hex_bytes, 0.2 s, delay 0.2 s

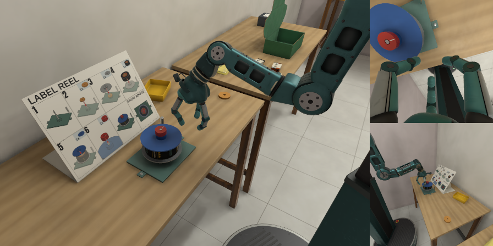R 30 541 700, 0 100 0, 99 0 12, 53, tips 0 -35 153, 30 18 152, -30 17 152. Base. Camera 687, 0 62 79, 100 -1 0

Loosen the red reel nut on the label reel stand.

8196287F97FA7FD792A32800800800800800800800800800800800800
